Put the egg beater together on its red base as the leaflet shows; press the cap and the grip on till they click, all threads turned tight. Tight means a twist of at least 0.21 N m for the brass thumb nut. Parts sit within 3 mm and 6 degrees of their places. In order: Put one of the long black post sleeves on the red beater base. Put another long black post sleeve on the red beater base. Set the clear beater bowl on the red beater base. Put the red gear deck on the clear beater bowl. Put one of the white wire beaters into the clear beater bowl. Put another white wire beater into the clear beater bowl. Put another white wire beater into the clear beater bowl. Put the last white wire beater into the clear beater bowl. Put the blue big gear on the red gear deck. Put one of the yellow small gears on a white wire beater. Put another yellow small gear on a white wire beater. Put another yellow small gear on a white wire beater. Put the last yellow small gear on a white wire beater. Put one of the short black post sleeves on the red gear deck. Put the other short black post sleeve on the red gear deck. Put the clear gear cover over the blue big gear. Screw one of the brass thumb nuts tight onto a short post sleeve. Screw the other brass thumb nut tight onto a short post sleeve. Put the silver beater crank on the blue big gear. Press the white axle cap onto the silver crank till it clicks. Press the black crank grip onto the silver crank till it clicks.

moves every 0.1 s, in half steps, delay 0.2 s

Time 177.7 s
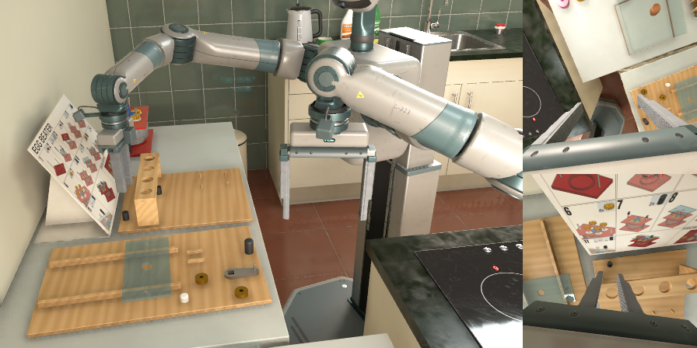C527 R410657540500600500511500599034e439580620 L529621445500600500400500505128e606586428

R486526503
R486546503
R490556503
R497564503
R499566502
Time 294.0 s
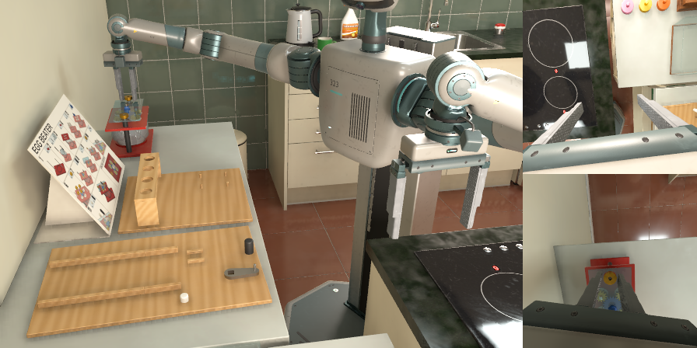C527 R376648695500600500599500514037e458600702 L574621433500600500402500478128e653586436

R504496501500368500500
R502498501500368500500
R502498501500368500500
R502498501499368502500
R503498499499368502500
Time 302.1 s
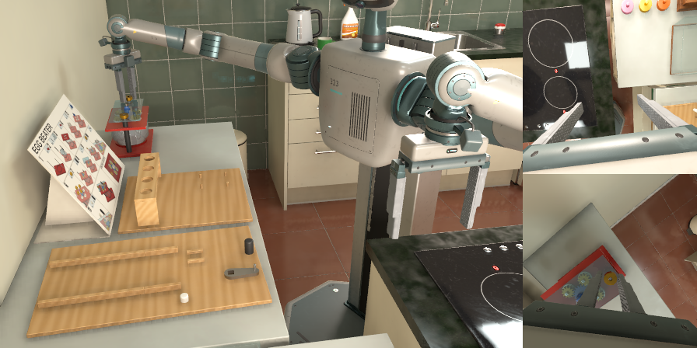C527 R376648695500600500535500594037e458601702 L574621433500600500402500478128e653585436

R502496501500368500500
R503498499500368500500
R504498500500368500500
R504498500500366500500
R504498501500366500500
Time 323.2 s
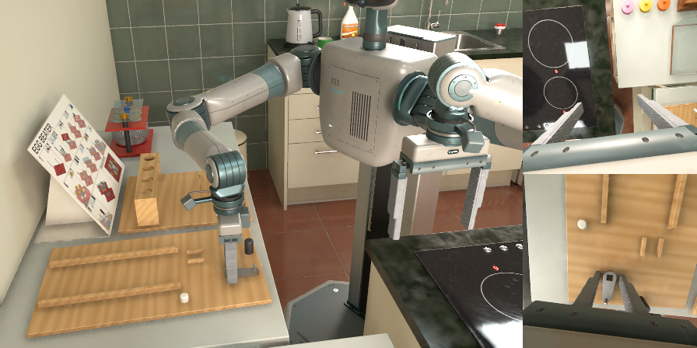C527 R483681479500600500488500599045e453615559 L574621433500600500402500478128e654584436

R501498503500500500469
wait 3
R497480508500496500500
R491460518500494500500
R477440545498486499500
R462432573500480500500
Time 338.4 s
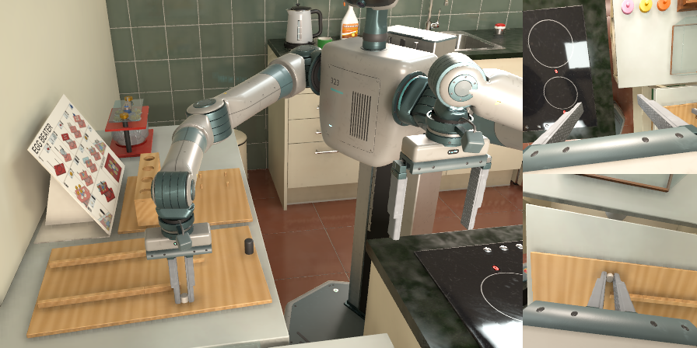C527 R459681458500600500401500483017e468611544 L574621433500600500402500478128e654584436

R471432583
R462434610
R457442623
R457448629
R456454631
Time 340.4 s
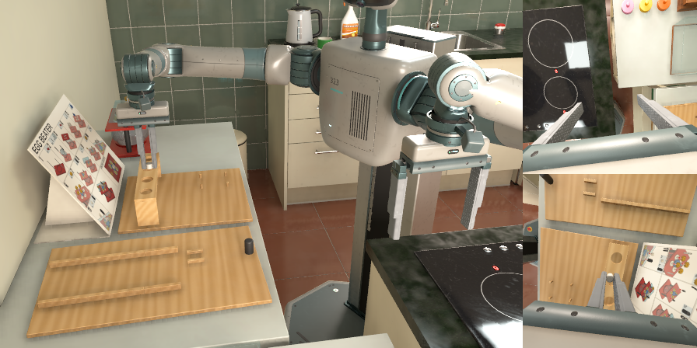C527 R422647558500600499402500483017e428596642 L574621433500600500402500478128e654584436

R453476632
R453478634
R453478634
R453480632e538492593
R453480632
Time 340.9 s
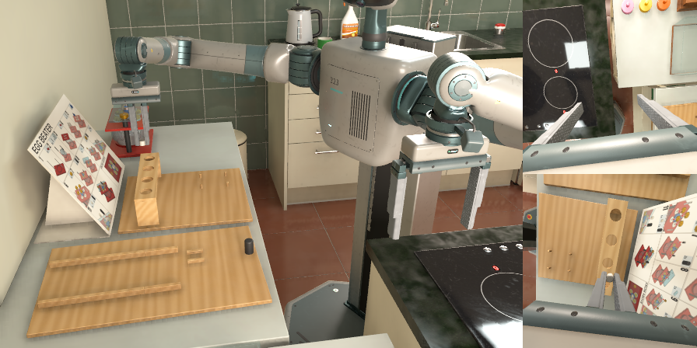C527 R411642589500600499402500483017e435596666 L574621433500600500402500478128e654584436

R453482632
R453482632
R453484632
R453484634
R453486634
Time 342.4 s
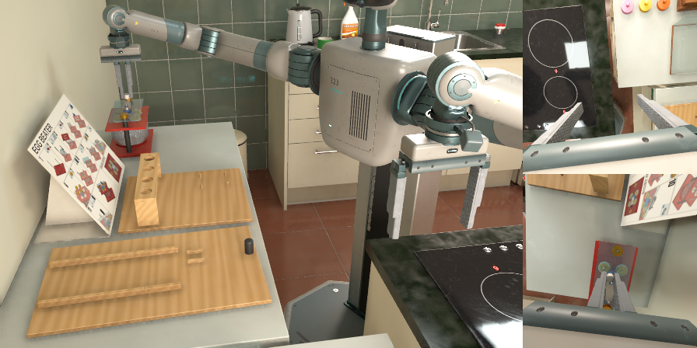C527 R381636670500600499401500483017e456596700 L574621433500600500402500478128e654584436

hold
hold
hold
hold
hold
R503498499
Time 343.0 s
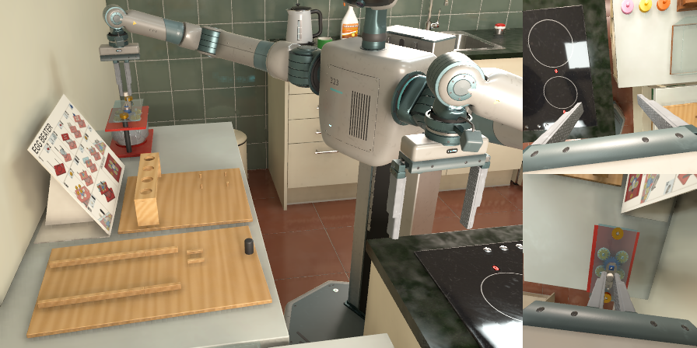C527 R379637675500600501402500483017e456596700 L574621433500600500402500478128e653584436

R502498494
hold
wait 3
R503510492
R503522486
R501528485
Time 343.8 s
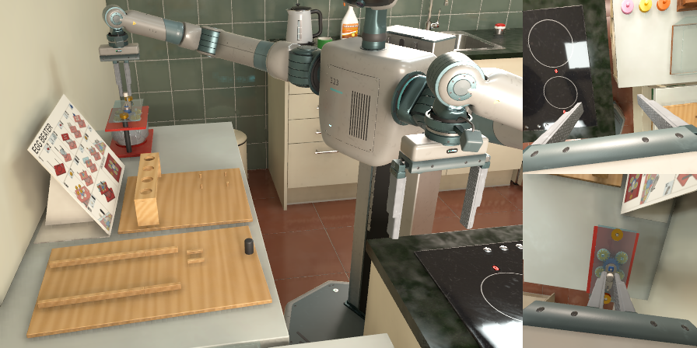C527 R379637674500600500402500483017e456597700 L574621433500600500402500478128e653584436

R502528488
R503524492
R503522497
hold
hold
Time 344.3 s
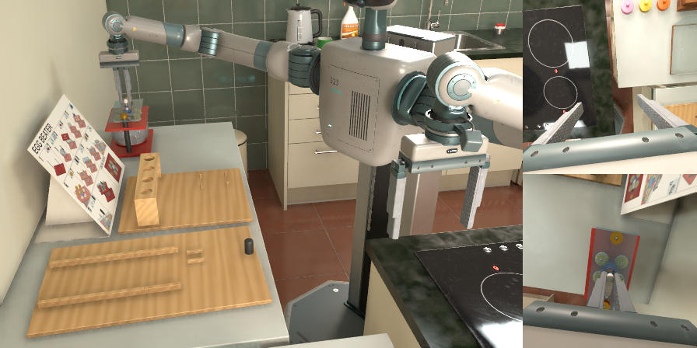C527 R379643672500600501402500483017e457598701 L574621433500600500402500478128e653584436

hold
hold
R501498503
R501492503
R500498504
R501506503
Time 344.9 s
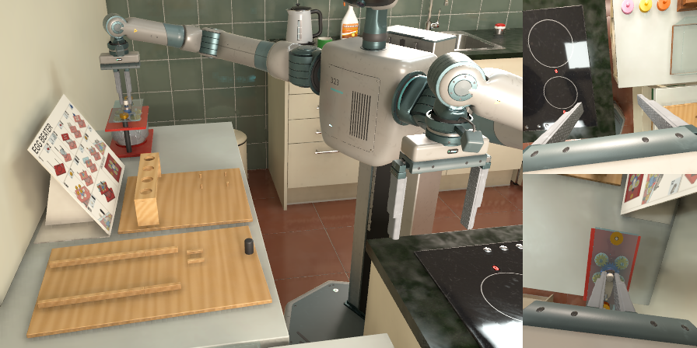C527 R379644672500600501402500483017e457598701 L574621433500600500402500478128e653584436

hold
hold
R502500501
hold
hold
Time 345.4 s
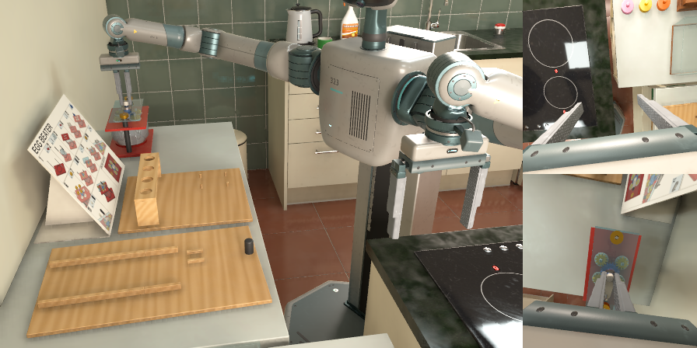C527 R379645672500600501402500483017e457598701 L574621433500600500402500478128e653584436

hold
R503502499
R503508499
R502514501
R502516501
R502520501
R502524501
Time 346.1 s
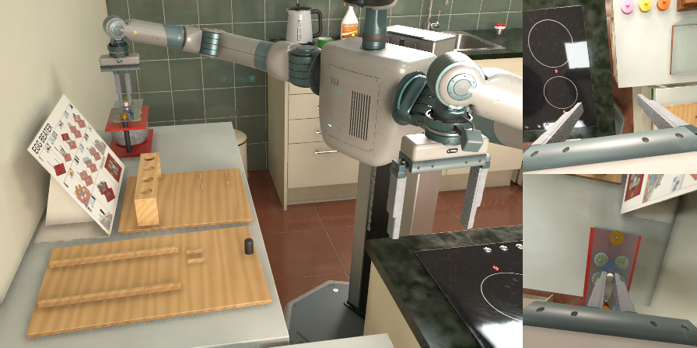C527 R379645672499600500401499483017e457598701 L574621433500600500402500478128e653584436

R502524501
hold
R502524501499500497500
hold
hold
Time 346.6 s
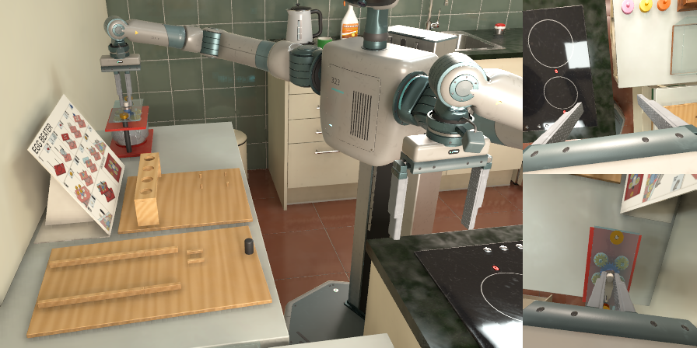C527 R379646672499600501401499483017e457598701 L575621433500600500402500478128e653584436

hold
R502514501
R502506501
R502500501
R502494501
hold
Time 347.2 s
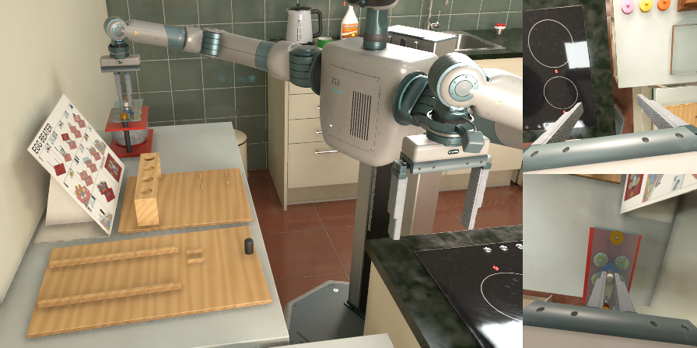C527 R379646672499600500401499483017e457598701 L574621433500600500402500478128e653584436

hold
hold
R502492501500500500515
hold
hold
hold
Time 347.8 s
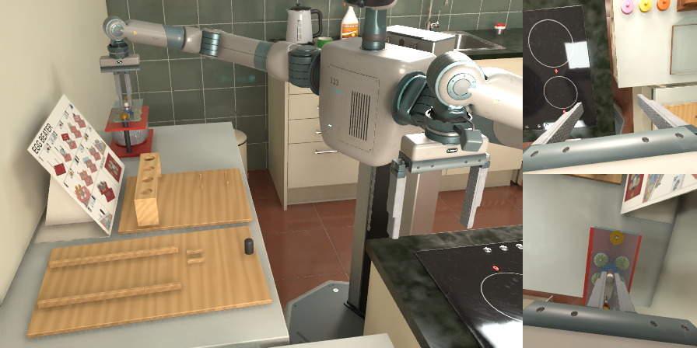C527 R379646672500600500401500483017e457598701 L574621433500600500402500478128e654584436

hold
hold
hold
hold
R502496501
R502478501
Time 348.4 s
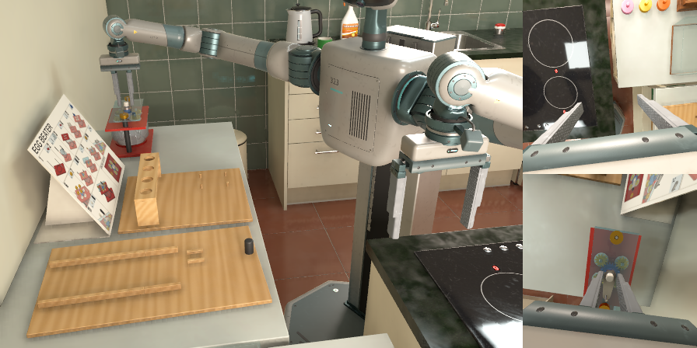C527 R379645672500600500401500483032e457598701 L574621433500600500402500478128e654584436

R507458494e495490492
R523452468e498488495
R544460438502500501504e501490498
R563478410
R573492395500500500500
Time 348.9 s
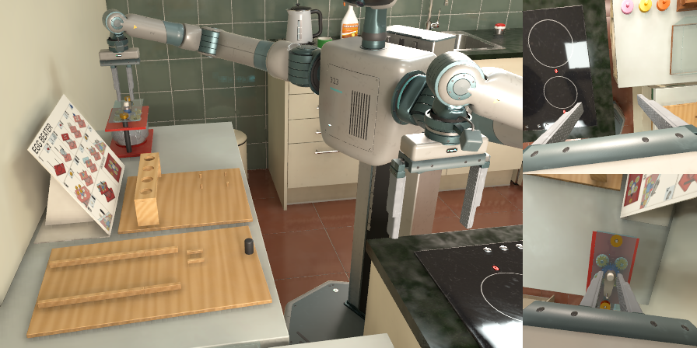C527 R382639668500600500401500483035e457596701 L574621433500600500402500478128e654584436

R578504388
R581508385
R581512385
R581512385
R581514385
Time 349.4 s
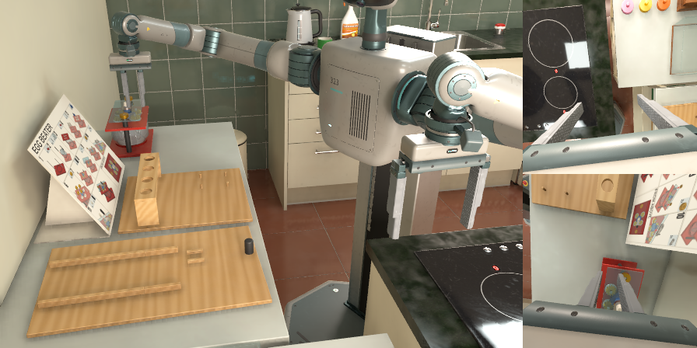C527 R398639644499600501401499483036e456597700 L574621433500600500402500478128e653584436

R582514383e471496464
R582516383e465496457
R580514382e459496449
R579516384e456498441
R579516384e454494434
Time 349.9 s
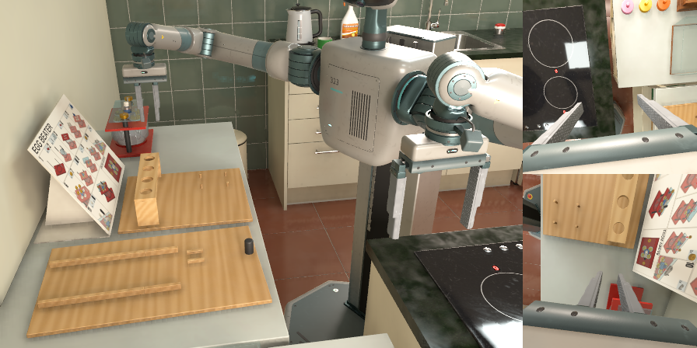C527 R414642619499600501401499483036e450596693 L574621433500600500402500478128e653584436

R580518387e451496424
R580516387
R580518387
R578518386
R578518386
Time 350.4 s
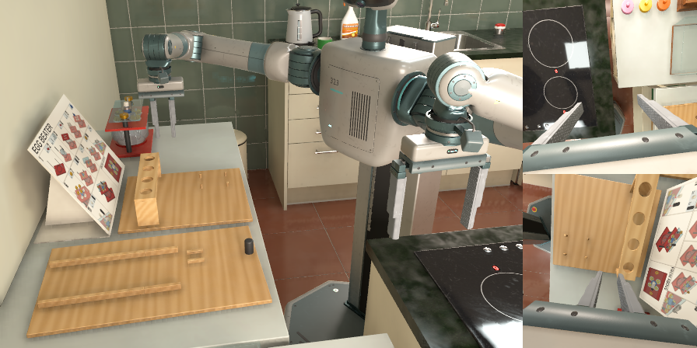C527 R431646595499600501401500483036e440596677 L574621433500600500402500478128e653584436

R578518386
R580520387e460500377
R578520388e466500372
R578520388e473500366
R578520388
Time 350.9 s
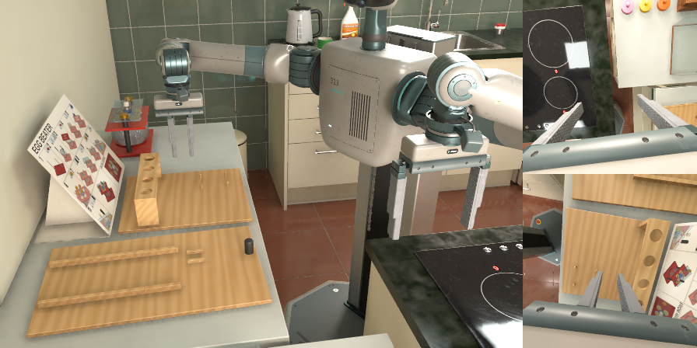C527 R447651570500600501401500483036e430596651 L574621433500600500402500478128e654584436

R578522388
R578522388
R578522388
R577524390
R577524390e518512364
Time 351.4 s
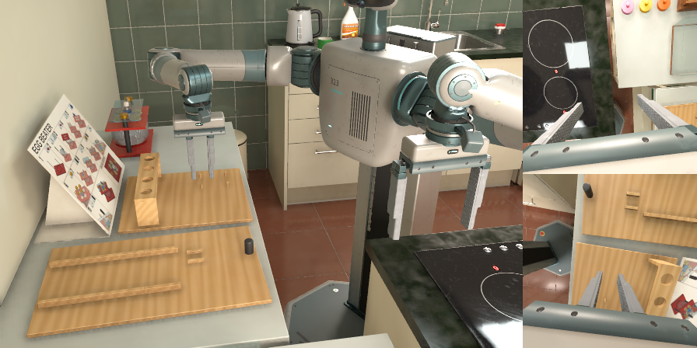C527 R465656543500600501401500483036e427598621 L574621433500600500402500478128e654584436

R577526390e526510365
R577528390
R577530390
R574532393
R572534399
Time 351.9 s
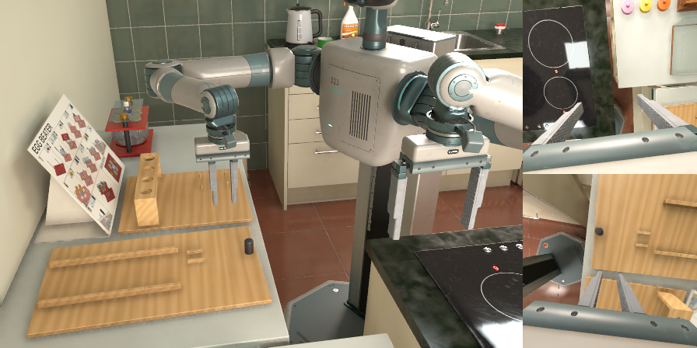C527 R482662518500600501401500483036e433600591 L574621433500600500402500478128e654584436

R558530417
R544524439
R523512466
R511504487
hold
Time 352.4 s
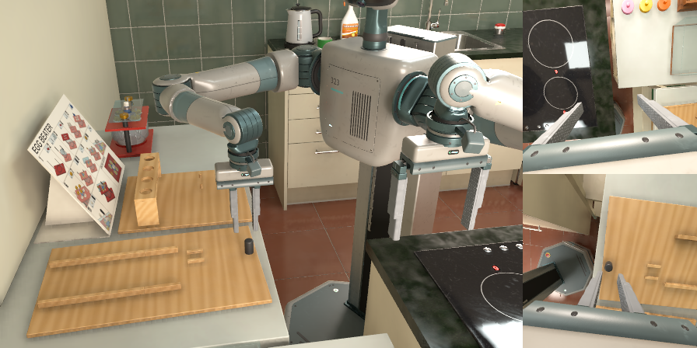C527 R491668503500600501401500483036e442604572 L575621433500600500402500478128e654584436

hold
hold
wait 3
R498500506
R499500508
hold
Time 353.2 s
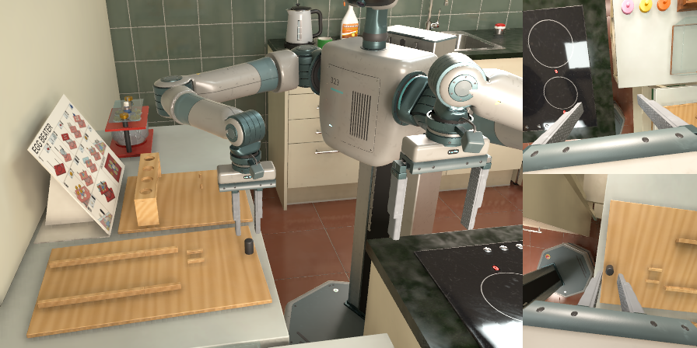C527 R492668503500600501401500483036e442604572 L574621433500600500402500478128e654584436

R500498504
hold
hold
R504512495
R506526489
R506544489
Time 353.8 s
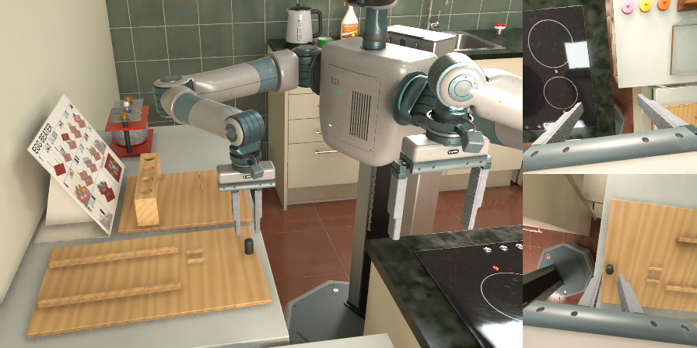C527 R492668503500600501401500483036e442604572 L574621433500600500402500478128e654584436

R504552495
R502546501
R501534503
R501518503
hold
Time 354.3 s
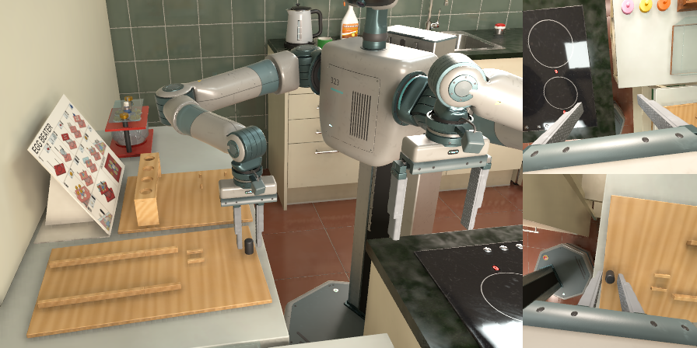C527 R492678502500600501401500483036e444610571 L574621433500600500402500478128e654584436

R499500502
hold
R499498504498500499464
hold
R501498503
hold
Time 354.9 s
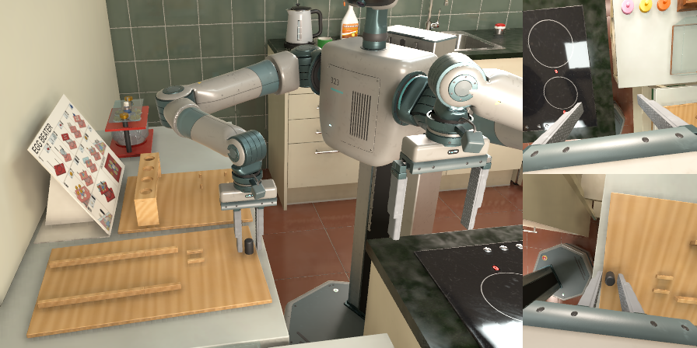C527 R492679502500600500401500483021e443611572 L574621433500600500402500478128e654584436

hold
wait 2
R493484514
R483470530
R465458560
R448456588
